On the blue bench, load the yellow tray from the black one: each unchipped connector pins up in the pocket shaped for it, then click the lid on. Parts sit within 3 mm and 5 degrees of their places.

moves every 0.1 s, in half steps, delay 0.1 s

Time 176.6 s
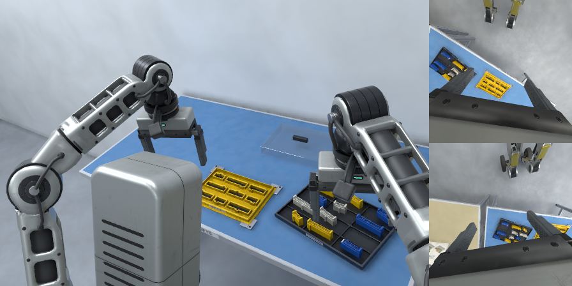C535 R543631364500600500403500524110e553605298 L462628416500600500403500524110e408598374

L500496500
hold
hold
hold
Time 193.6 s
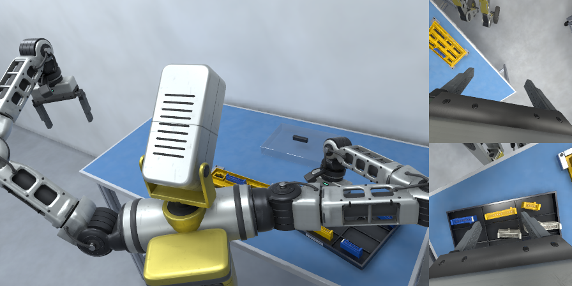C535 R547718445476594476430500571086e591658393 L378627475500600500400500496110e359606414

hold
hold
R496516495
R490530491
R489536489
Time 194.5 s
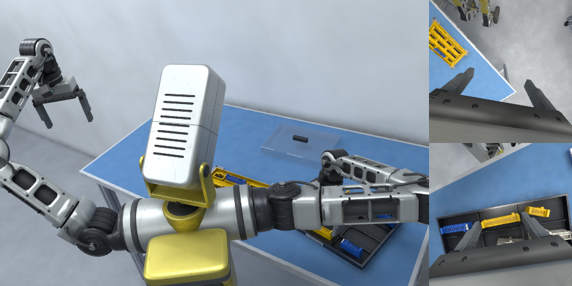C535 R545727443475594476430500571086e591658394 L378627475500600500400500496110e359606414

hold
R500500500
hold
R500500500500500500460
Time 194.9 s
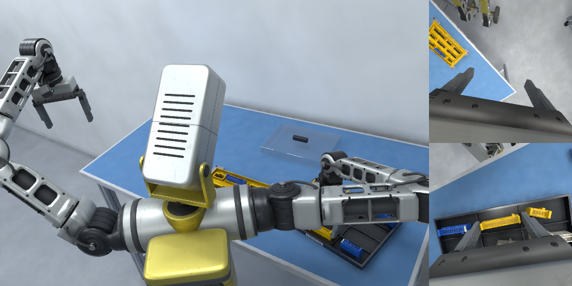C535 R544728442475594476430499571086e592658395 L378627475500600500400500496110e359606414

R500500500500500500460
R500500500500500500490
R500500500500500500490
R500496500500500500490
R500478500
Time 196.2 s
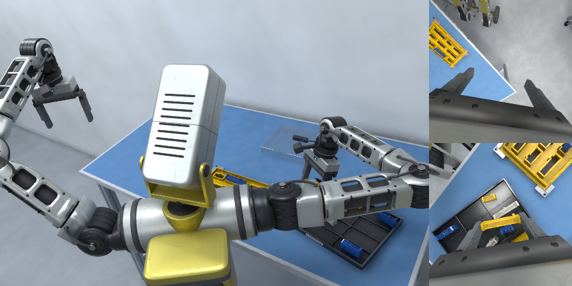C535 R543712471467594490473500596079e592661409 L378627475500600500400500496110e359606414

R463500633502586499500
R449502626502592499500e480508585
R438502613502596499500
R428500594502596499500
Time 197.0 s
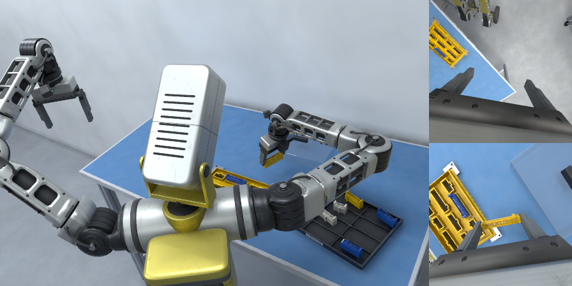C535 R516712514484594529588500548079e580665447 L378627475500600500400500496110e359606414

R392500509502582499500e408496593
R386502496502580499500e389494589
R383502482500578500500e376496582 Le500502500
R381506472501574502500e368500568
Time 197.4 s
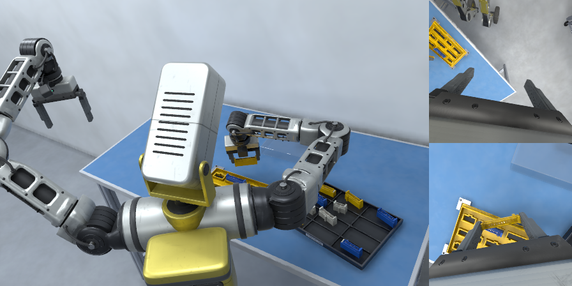C535 R492712515504594534599499490079e560665467 L378627475500600500400500496110e358605414

R383512465500568500500 Le503504501
R397522464500556500500e380496533
R431544472501536502500e418506516
R464550484501520502500
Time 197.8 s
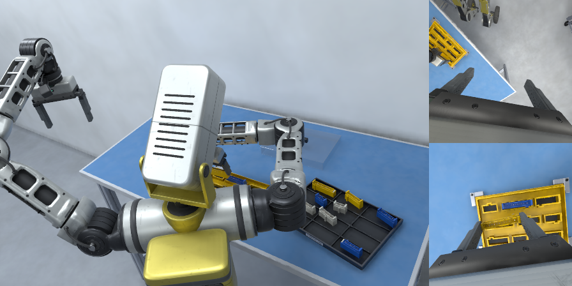C535 R468716508519594529584499446079e531664479 L378627475500600500400500496110e359606414

R484538493
R495522498
R500508500
hold
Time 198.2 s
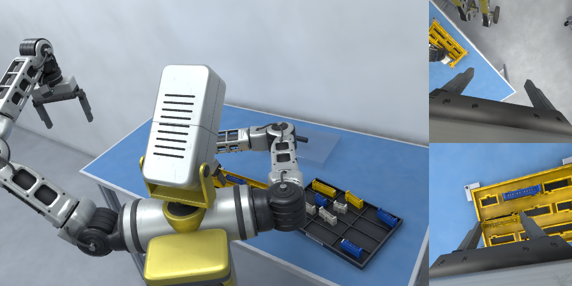C535 R465723507520594528581500442079e525668480 L378627475500600500400500496110e359606414

hold
R500502500
hold
hold
hold
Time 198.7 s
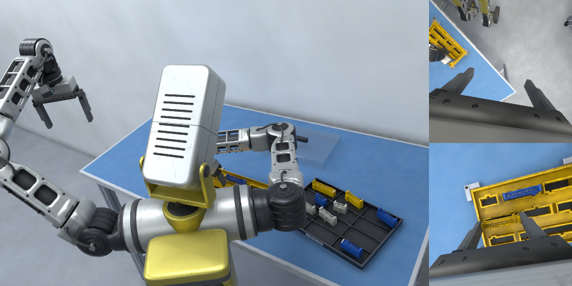C535 R465723507520594528581500442079e525668480 L378627475500600500400500496110e359606414

R500502500490500506500
R500506500481498512500
R502510499487498510500
R500512500495500504500
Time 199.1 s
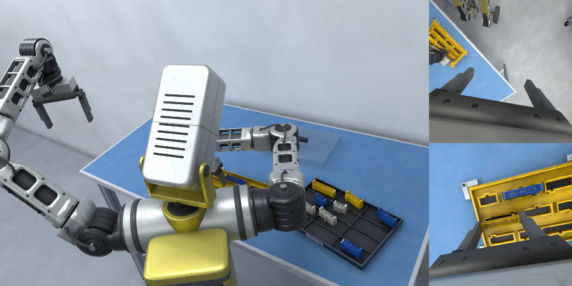C535 R465724507515597520582499442079e527669479 L378627475500600500400500496110e359606414

R500512500
R500516500
R499518498
R499522496
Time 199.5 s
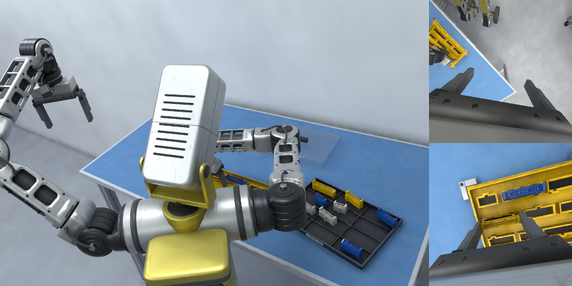C535 R466726507514597519582500442079e528670479 L378627475500600500400500496110e359606414

hold
hold
hold
R499504496498500501510
R499504496498500501507
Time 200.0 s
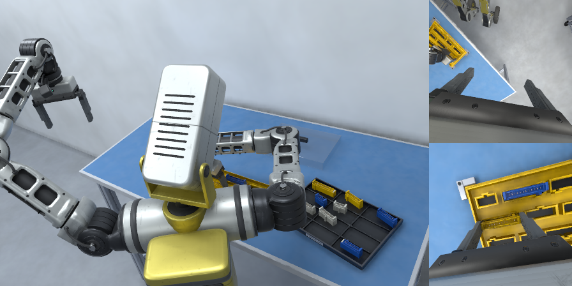C535 R466728507515597520582499442079e528671479 L378627475500600500400500496110e359606414

hold
hold
R500496500
R499472498
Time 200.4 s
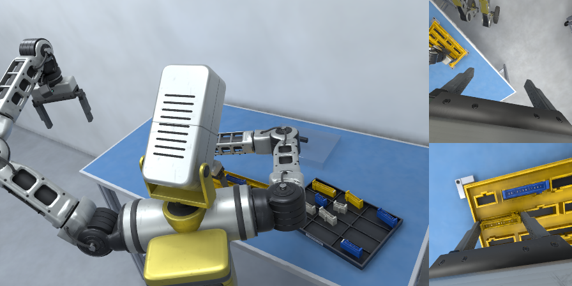C535 R465729506514597519582499442086e528672479 L378627475500600500400500496110e359606414

R503444497500496500500
R526434485500468500500
R554440474500436500500
R576460470500414500500
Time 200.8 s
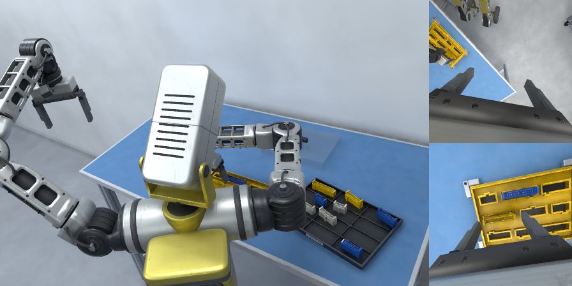C535 R467719505512597520587499451086e532667479 L378627475500600500400500496110e359606414

R587482465500402500500
R590494462500398500500
R590496460500398500500
R588498463500402500500
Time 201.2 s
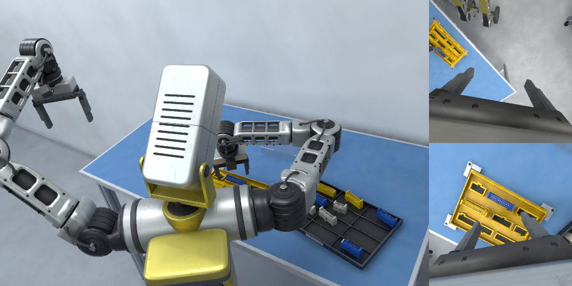C535 R486713497496597524598500519086e558664468 L378627475500600500400500496110e359606414

R584498462500404500500e592494407
R582498463500408500500
R582498463500410500500
R582498463500408500500
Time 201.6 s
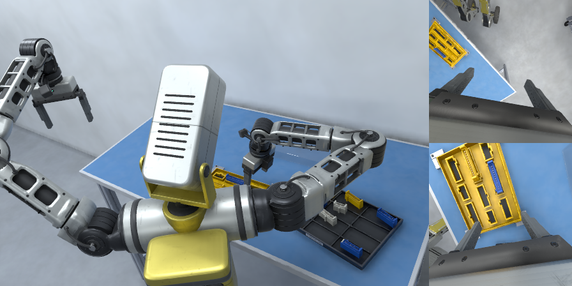C535 R504712489480597516561499579086e579664448 L378627475500600500400500496110e359606414

R584498462500406500500
R588500461498406501500
R591504457498404501500
R587508459500406500500
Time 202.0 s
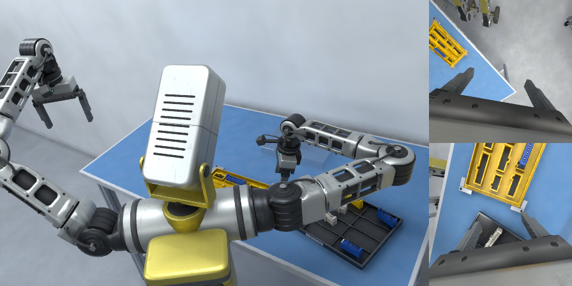C535 R523712480474597499496500600086e588663430 L378627475500600500400500496110e359606414

R571520463500420500500
R550528469500440500500
R525528481499466498500
R506520493499488498500
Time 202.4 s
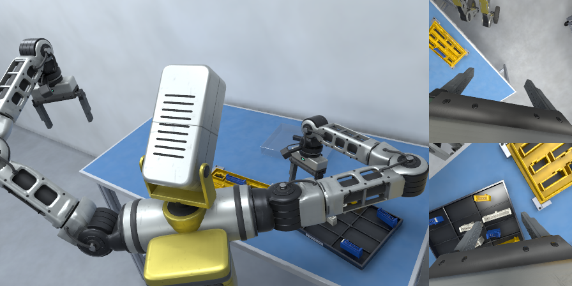C535 R539716472478596485441499580086e591663421 L378627475500600500400500496110e359606414

R499510498
hold
hold
hold
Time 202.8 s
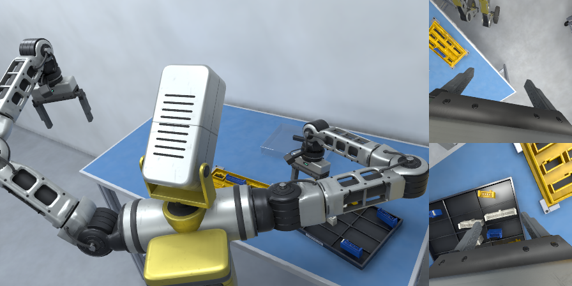C535 R539718471480597484436500577086e591664420 L378627475500600500400500496110e359606414

hold
R496518500500500500497
R494534496500498500497
R493538492
R493536494
R494526496
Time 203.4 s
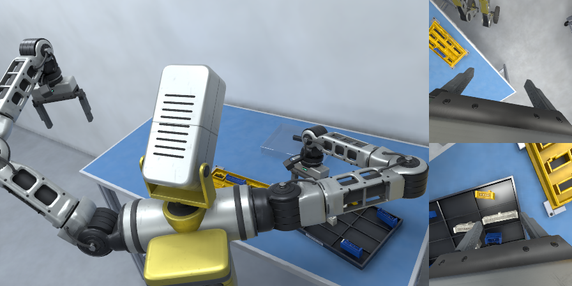C535 R538724470480597483436500577083e591664421 L378627475500600500400500496110e359606414

R497516497
R497508499
hold
hold
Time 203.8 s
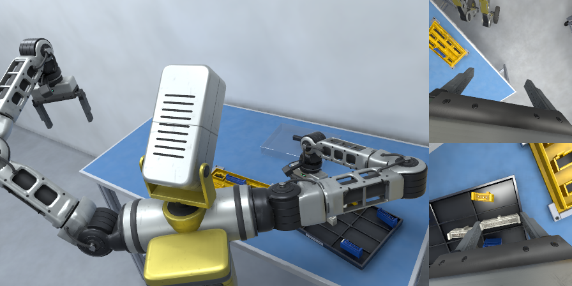C535 R537728469480597483436500577083e591665421 L378627475500600500400500496110e359606414

R502500499500500500460
R502500499500500500460
R500500500500500500460
R500500500500500500490
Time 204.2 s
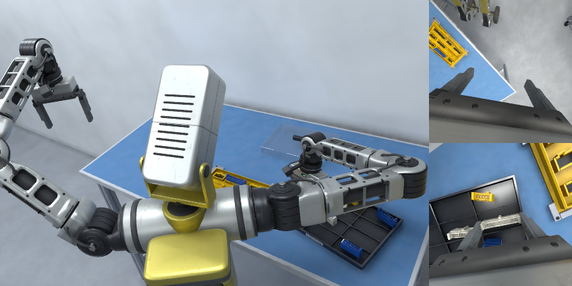C535 R537728469480597483436500577079e591665421 L378627475500600500400500496110e359606414

R500496500500500500490
R500476500500500500490
R496454501
R477436503500498500500
R453428506500494500500e492490540
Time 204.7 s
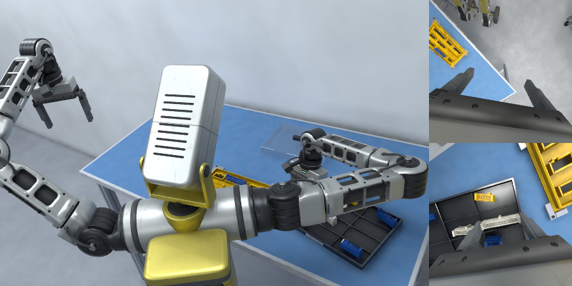C535 R537723469480597484436500577079e591664421 L378627475500600500400500496110e359606414

R416448510500488500500e477494578
R383476514500482500500e459504609
R368494514498480501500e438510626
R366500515498480501500e426508622
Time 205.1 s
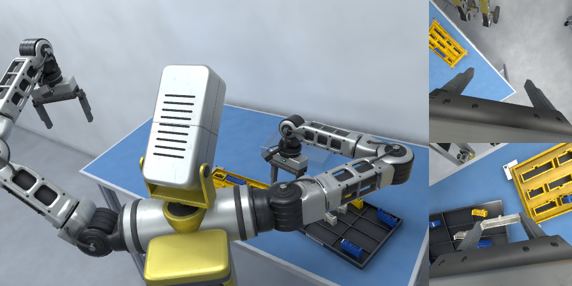C535 R520712472482597482429500571079e586664437 L378627475500600500400500496110e359606414

R366508515501482502500e413508612
R373518516501482502500e407512597
R409540510501488502500e430522562
R450556505501494502500e460528529
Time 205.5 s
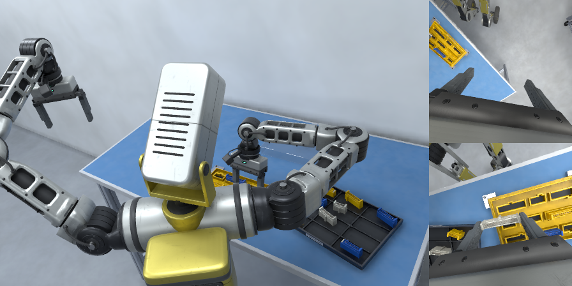C535 R491714475485597479420501560079e567666462 L378627475500600500400500496110e358606414

R480546504e485520510
R494530502
R501514502
hold
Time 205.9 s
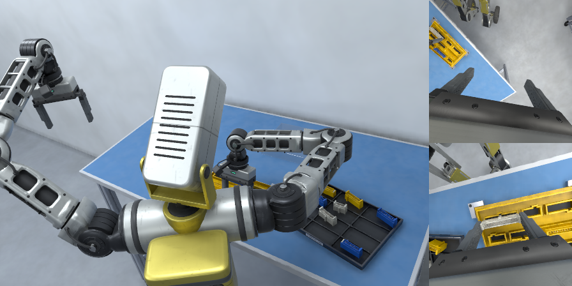C535 R484723476485596479418500557079e561670466 L378627475500600500400500496110e359607414

hold
hold
hold
R500508500
R502514499
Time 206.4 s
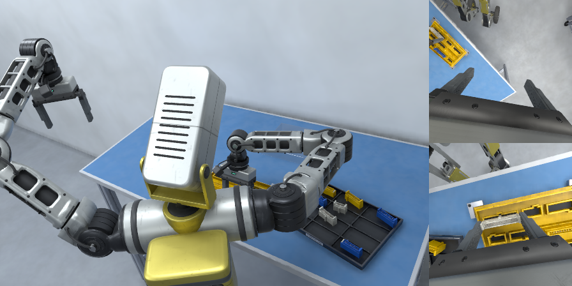C535 R484724476485596479418500557079e562670466 L378627475500600500400500496110e359607414

R502518499
R500518500
R500516500
R500512500
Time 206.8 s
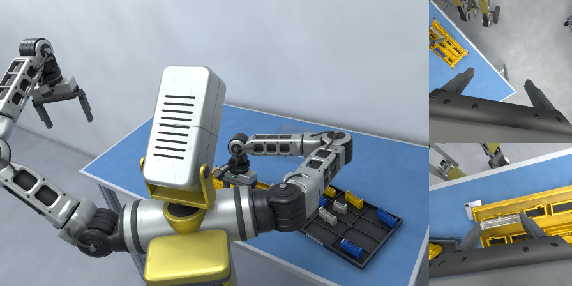C535 R485728476485596479418500557079e562672465 L378627475500600500400500496110e359607414

hold
hold
hold
R500504500500500500510
R500504500500500500507
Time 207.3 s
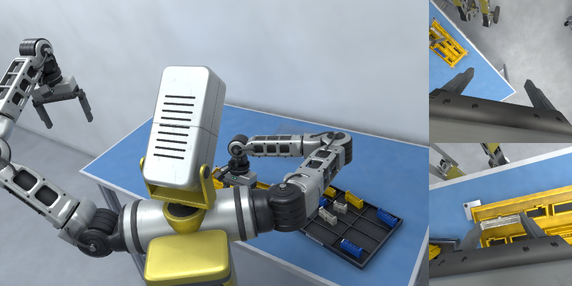C535 R485728476485596478418500557079e561672465 L378627475500600500400500496110e359607414

hold
hold
R498486501
R501462502
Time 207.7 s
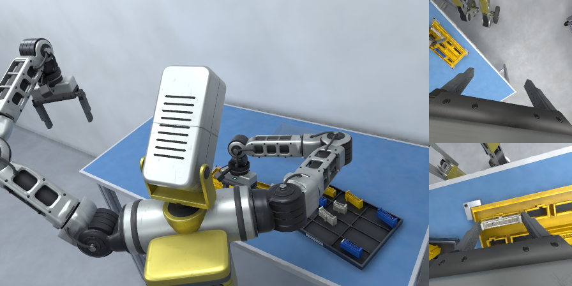C535 R485728476485596478418501558086e561673466 L378627475500600500400500496110e359607414

R519442503
R548434502500504500500
R580446500500510500500
R604468495500514500500
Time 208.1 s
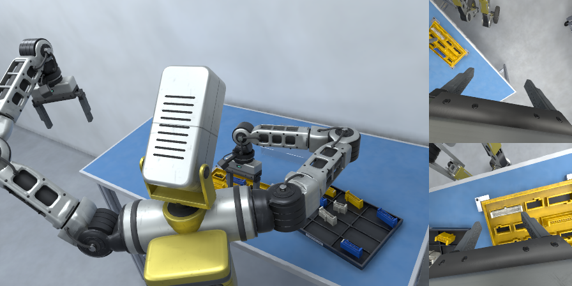C535 R492716476484597479419500559086e566668463 L378627475500600500400500496110e359607414

R616486494500514500500
R620496493499514498500e569486403
R620498493499514498500
R620498493500516500500
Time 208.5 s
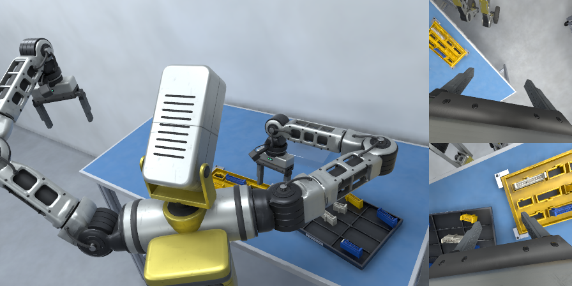C535 R517713475482597481427500568086e582665444 L378627475500600500400500496110e359606414

R621498495500516500500
R621496495499514498500
R621496495499514498500
R620498493499514498500
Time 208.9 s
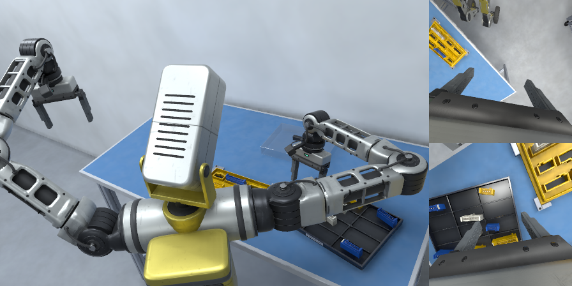C535 R544712473480597483435500576086e591663422 L378627475500600500400500496110e359606414

R620500493499516498500
R620502493499516498500
R605512493499514498500
R581526491499510498500
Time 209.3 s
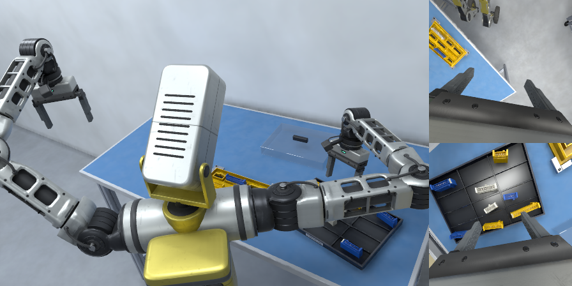C535 R570712472478597486444500583086e592661409 L378627475500600500400500496110e359606414

R549530493500506500500
R520526496
R502516499
hold
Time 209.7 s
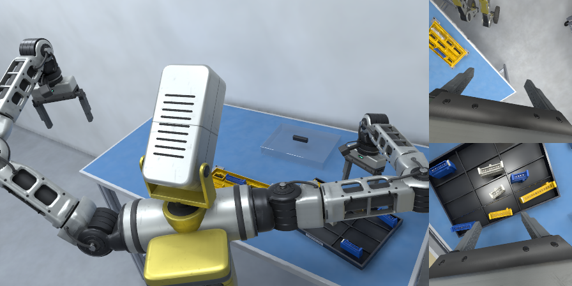C535 R579718470478596486447500585086e592661406 L378627475500600500400500496110e359606414

hold
hold
R500500500
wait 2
R497516497500502500479
R493532494502504499500
R491538495
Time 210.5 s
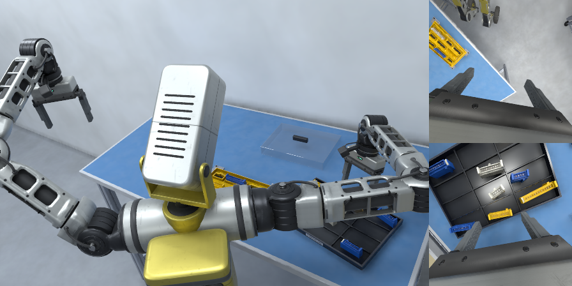C535 R579720470478597486448500585075e592661406 L378627475500600500400500496110e359606414

R492536497500502500500
R494528496
R497516497
hold
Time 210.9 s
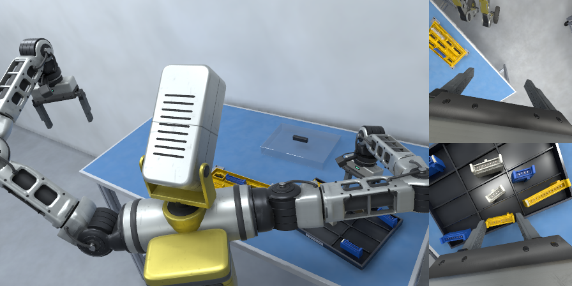C535 R577727469478597487449500586065e592661406 L378627475500600500400500496110e359606414

R500502500
hold
hold
R500500500500500500460
R500500500500500500460
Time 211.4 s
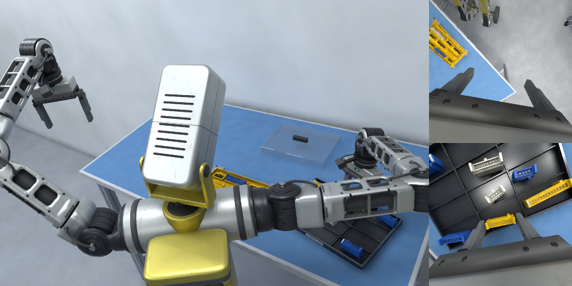C535 R577728469478597487449500586065e592661405 L378627475500600500400500496110e359606414

R500500500500500500460
R500500500500500500490
R500496500500500500490
R500478500500500500490
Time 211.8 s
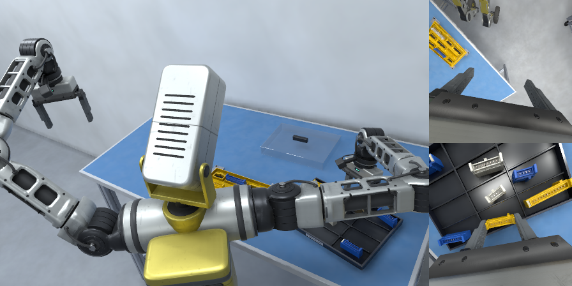C535 R577728469478597487449500586058e592661405 L378627475500600500400500496110e359606414

R496454501
R481434507500496500500
R458428514500492500500
R422448527500488500500
